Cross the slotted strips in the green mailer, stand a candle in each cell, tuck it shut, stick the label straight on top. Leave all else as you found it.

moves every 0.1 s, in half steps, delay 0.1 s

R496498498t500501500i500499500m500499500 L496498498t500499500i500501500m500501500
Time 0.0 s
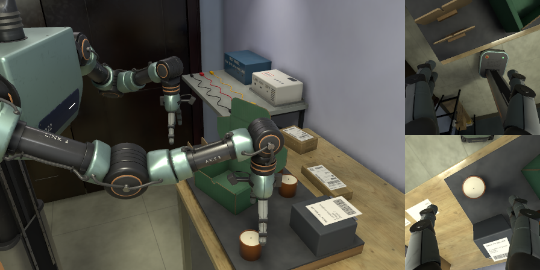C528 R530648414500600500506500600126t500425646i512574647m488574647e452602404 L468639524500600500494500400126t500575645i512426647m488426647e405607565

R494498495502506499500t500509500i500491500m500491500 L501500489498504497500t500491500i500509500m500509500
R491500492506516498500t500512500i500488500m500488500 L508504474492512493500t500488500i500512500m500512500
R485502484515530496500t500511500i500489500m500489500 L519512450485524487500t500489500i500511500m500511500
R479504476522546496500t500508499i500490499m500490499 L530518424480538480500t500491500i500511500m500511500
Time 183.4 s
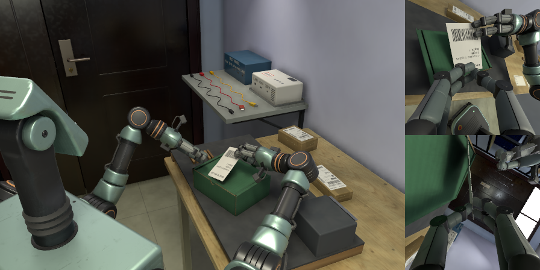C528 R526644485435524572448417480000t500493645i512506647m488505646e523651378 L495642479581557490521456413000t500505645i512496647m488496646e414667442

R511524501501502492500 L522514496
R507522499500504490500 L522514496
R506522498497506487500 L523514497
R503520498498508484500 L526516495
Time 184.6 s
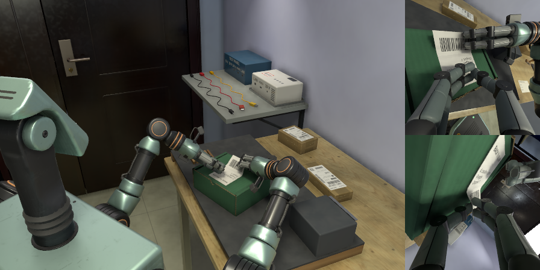C528 R529655485456541580427431496000t500493645i512506647m488505646e516660375 L507651478582557490521455413000t500505645i512496647m488496646e424669435

R499500498
R499498498
hold
hold
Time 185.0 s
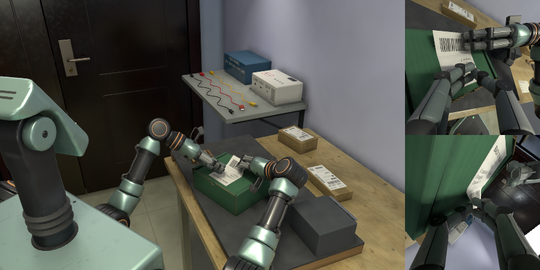C528 R529655485457541580427432496000t500493645i512506647m488505646e515660375 L508651478582557490521455413000t500505645i512496647m488496646e424669435

hold
hold
R497498500
hold
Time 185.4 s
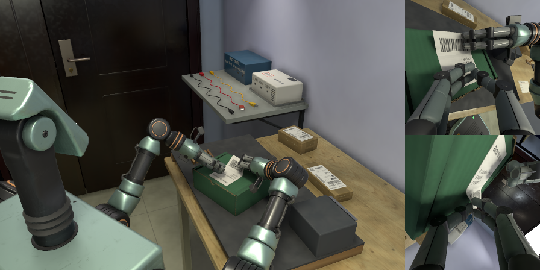C528 R529655485457541580427432496000t500493645i512506647m488505646e515660375 L508651478582557490521455413000t500505645i512496647m488496646e424669435

hold
hold
hold
hold
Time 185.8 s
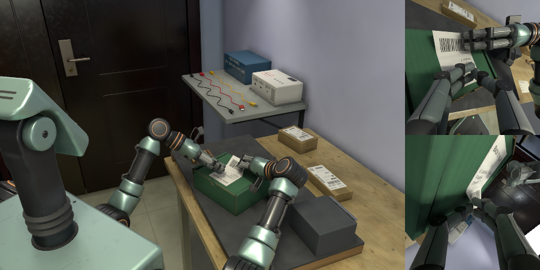C528 R529655485457541580427432496000t500493645i512506647m488505646e515660375 L508651478582557490521455413000t500505645i512496647m488496646e424669435

hold
Ri500489495m500491496
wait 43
L502504496
L506512495
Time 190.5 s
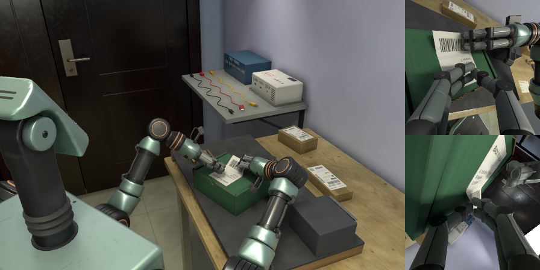C528 R529655485457541580427432496000t500493645i512506647m488505646e515660375 L508651478582557490521455413000t500505645i512496647m488496646e424669435

L506520495
L505522496501502502500
L503518498
L502510499
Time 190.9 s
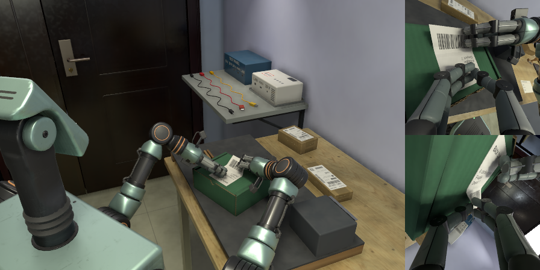C528 R529655485457541580427432496000t500493645i512506647m488505646e515660375 L509655478581557490520455413000t500505645i512496647m488496646e424670433

L499504498
hold
hold
hold
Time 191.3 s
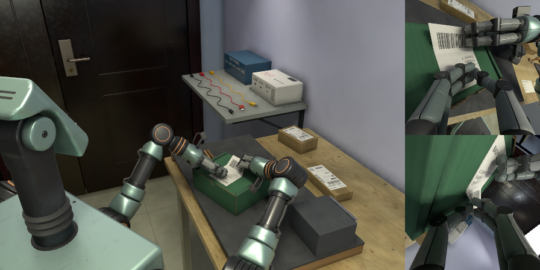C528 R529655485457541580427432496000t500493645i512506647m488505646e515660375 L509656478581557490520456413000t500505645i512496647m488497646e424671433

L499506498
L499508498
hold
L498508497t500498499
hold
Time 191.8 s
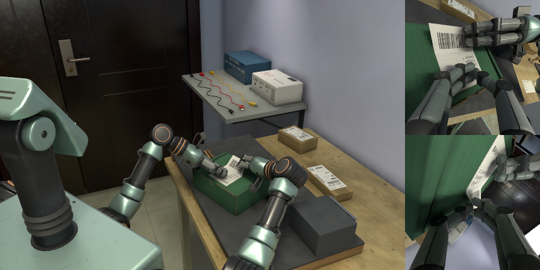C528 R529655485457541580427432496000t500493645i512506647m488505646e515660375 L509656478581557490520456412000t500505645i512496647m488498645e424671433

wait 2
L498500497
L500492497
L509486505
L518482514
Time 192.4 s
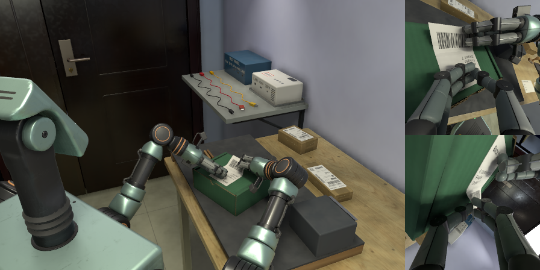C528 R529655485457541580427432496000t500493645i512506647m488505646e515660375 L509656478581558490520456413000t500506645i512497647m488497646e424671433

L527488519
L530496520
L521508514
Ri500488494m500492497 L508514507
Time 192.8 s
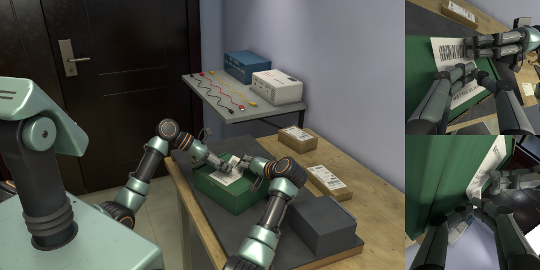C528 R529655485457541580427432496000t500493645i512506647m488505646e515660375 L515654481581558489520455413000t500505645i512496647m488496646e428666435

L500516500
L499512498
hold
hold
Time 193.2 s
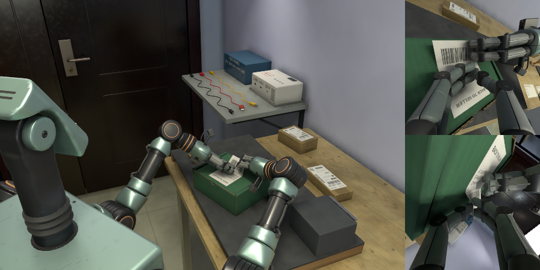C528 R529655485457541580427432496000t500493645i512506646m488505646e515660375 L516656483582557490520456413000t500506645i512497647m488498645e429666435

L498510497
hold
hold
hold
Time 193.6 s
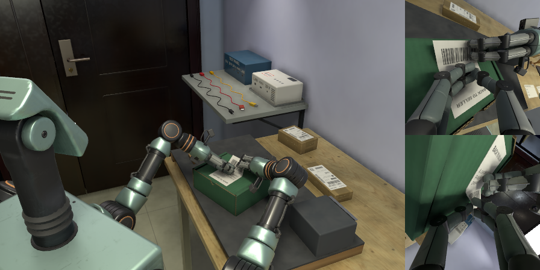C528 R529655485457541580427432496000t500493645i512506646m488505646e515660375 L516656483582557490520456412000t500506645i512497647m488498645e428666435

hold
hold
hold
Lt500498499m500498501
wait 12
Lt500498499
hold
hold
hold
R500496500t500508497i500490496 Li500502499
R498494501t500503499i500496498m500497499
R498492501t500499500i500501500m500501500
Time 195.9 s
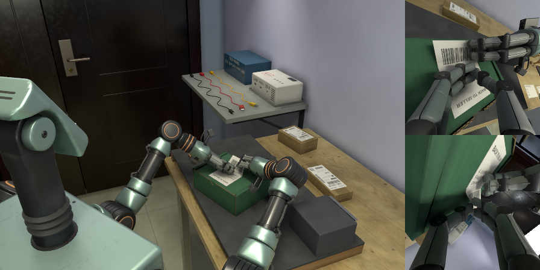C528 R529655485457541580427432496000t500492645i512506647m488505646e515660375 L516656483582557490520456412000t500506645i512497646m488498645e428666435

R500490503t500498500i500502500m500502500
R501490502t500497500i500503500m500504500
R501490502t500497499i500504499m500505500
R503490500t500498499
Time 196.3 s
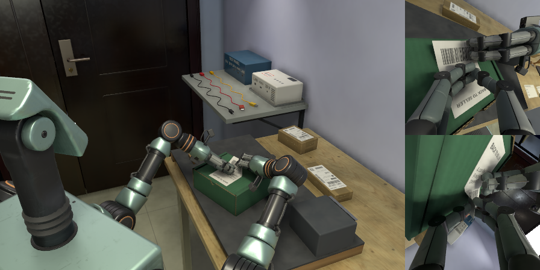C528 R528654486457542580427432496003t500488645i512509647m488508646e515659376 L516656483582557490520456412000t500506645i512497646m488499645e428666435

R504490502t500499499i500502500 Lm500497501
hold
R506490501502502499500t500500499
hold
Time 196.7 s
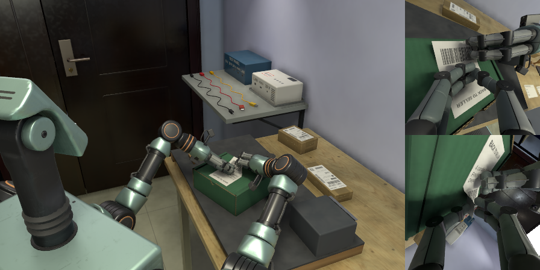C528 R528654486457542580427431496007t500487645i512511647m488511646e515659376 L516656483582557490520456412000t500506645i512497646m488498645e428666435

Rt500501499
R507490499
hold
Rt500502500 Lt500498499
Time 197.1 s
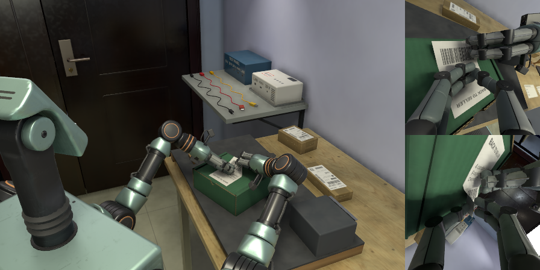C528 R529653486457542580427432497008t500486645i512511647m488511646e515659376 L516656483582557490520456412000t500506645i512497646m488498645e428666435

R506490501
hold
Rt500502499
R506490501
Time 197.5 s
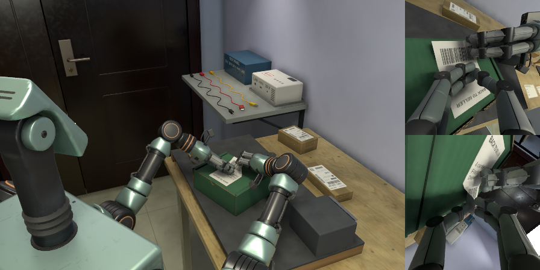C528 R529653487457542580427432497007t500487645i512511647m488511646e516658377 L516656483582557490520456412000t500506645i512497646m488498645e429666435

hold
Lt500499499
hold
R507492499
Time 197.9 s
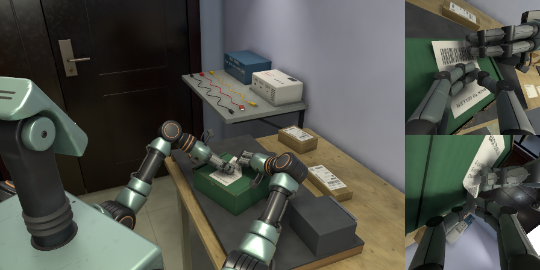C528 R529653487457542580427432497006t500488645i512511647m488511646e516658377 L516656483582557490520456412000t500506645i512497646m488498645e429666435

hold
R506490501 Lt500498499
hold
hold
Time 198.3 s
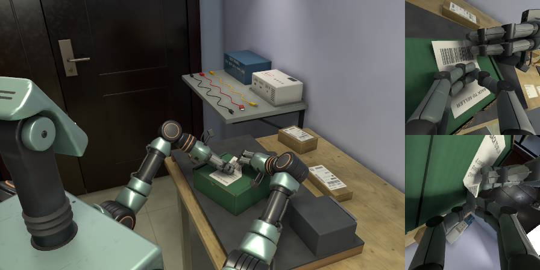C528 R530651487457541580427432496006t500488644i512511647m488511646e516657377 L516656483582557490520456412000t500507645i512497646m488498645e429666435

R500500497t500500501i500501500m500501500
Rt500499501
Rm500502500
Rt500498501i500502500m500502500
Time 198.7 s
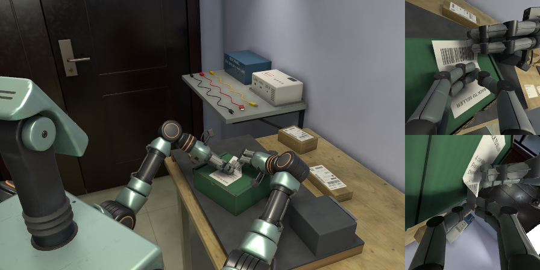C528 R530652487458541581427432496007t500488645i512512647m488511646e517657377 L516656483582557490520456412000t500507645i512497646m488499645e429666435

R500496500
R503494500
R505492504t500499500
R508490504t500497500i500502500m500502500
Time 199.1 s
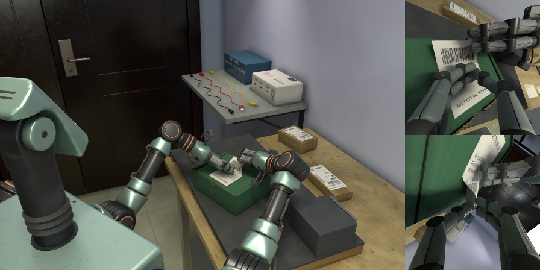C528 R531651488458541581427432496010t500486646i512513647m488513646e517656377 L516656483582557490520456412000t500507645i512497646m488499645e429666435

R508488501
R511484494t500498500
R513478485
R516470475t500496500i500504500m500504500 L498506497
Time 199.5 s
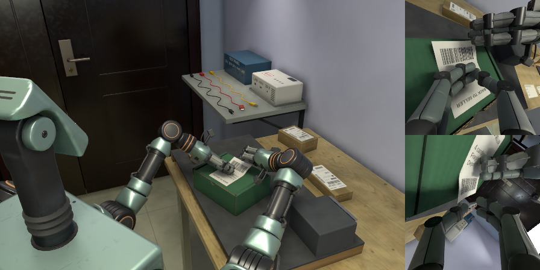C528 R533649487458541581427432496014t500484646i512515647m488515646e518655378 L516656483582557490520456412000t500507645i512497646m488499645e428666435

R518464468t500488500i500512500m500513500 L498498497
R517460467t500488500i500513500 L498488497
R516454462i500510500 L503478500
R515450461 L509472508
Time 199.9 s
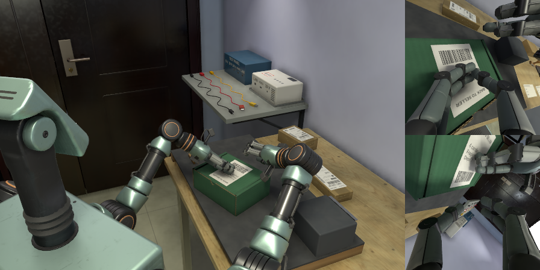C528 R537642482458541581427432497034t500474646i512525647m488525646e522655376 L516655483581558490520456413000t500506645i512497646m488496646e429666435

R515446458m500502500 L522478518
R515448461t500499500 L532488528
R513456467 L538494533
R509468475 L536498533
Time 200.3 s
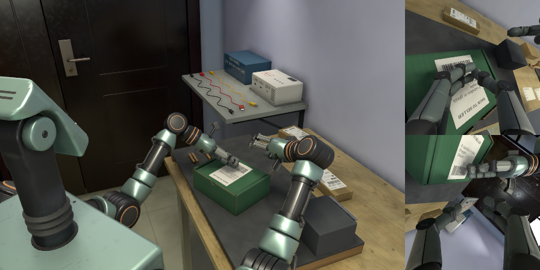C528 R540631474458541581427432497040t500471646i512528647m488528646e526653374 L521652487581558489520455413000t500506645i512497646m488496646e432660438

R503482485 L523504523m500501500
R499492493 L510510510
L501516502t500498499
L499518498
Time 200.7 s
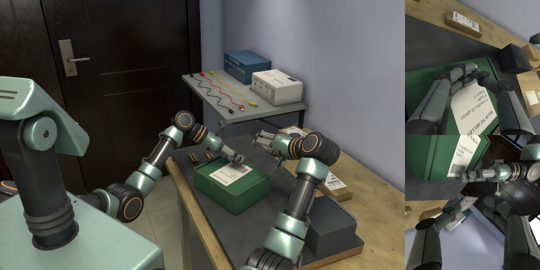C528 R541628472458541581427432496040t500471646i512528647m488528646e529652373 L526654492581557489520455413000t500506645i512497646m488497646e435655441

L499516498
L499512498
hold
hold
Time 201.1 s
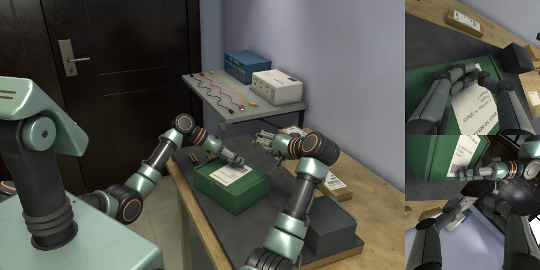C528 R541628471458541581427432496040t500471646i512528647m488528646e529652373 L525655492581557490520456413000t500506645i512497646m488498645e434656440

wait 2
L499508496
hold
L501494494
L504480492
L514480479t500497499
